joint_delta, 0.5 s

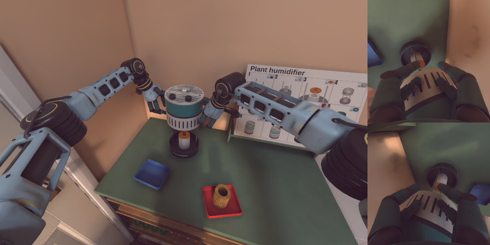R joints 97 2 -95 54 -88 63 57, 638 71 1044, 36 30 -88, -93 12 -34, 32, tips 19 -24 131, 19 24 131, -19 24 131, -19 -24 131. L joints 89 38 -78 50 -79 78 -2, 667 273 1045, 27 -38 -88, 93 -15 34, 32, tips 18 24 131, 19 -24 131, -19 -23 131, -19 24 131. Torso joints 712. Base. Head 16 39. Camera 139 26 1423, 75 22 -63, 28 -96 0

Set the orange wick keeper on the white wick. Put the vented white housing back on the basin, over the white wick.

R492496497505494484516500i500500500m500491498r500507498 L490499502509507491508501t500500500i500499500m500505499r500496500 B500500500
